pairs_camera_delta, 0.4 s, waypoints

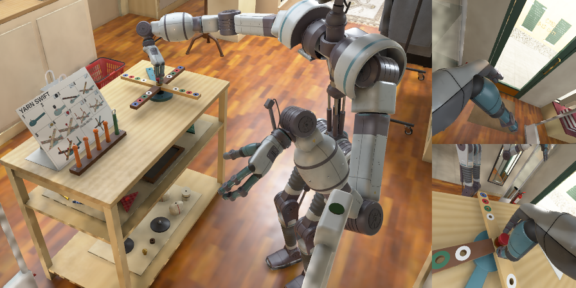R -300 -346 2229, -1 83 56, 39 52 -76, 24, tips 21 27 153, 22 89 155, 9 53 87. L 31 83 1210, -82 37 43, 8 -68 73, 119, tips 21 14 152, 30 -130 154, 6 -130 154. Base. Camera 1182, 1 -80 -61

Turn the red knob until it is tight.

R: position x=+0 y=+0 z=-2 rotation rx=+1.3 ry=-22.1 rz=-17.7 grip=+1 thumb thumb_x=+0 thumb_y=+0 thumb_z=+0 index index_x=-1 index_y=+0 index_z=+0 middle middle_x=+0 middle_y=+1 middle_z=+6 | L: position x=+0 y=+0 z=+0 rotation rx=+0.1 ry=+0.0 rz=+0.1 thumb thumb_x=+0 thumb_y=+0 thumb_z=+0 index index_x=+0 index_y=+0 index_z=+0 middle middle_x=+0 middle_y=+0 middle_z=+0 | base forward=+0 left=+0 turn_left=+0.0
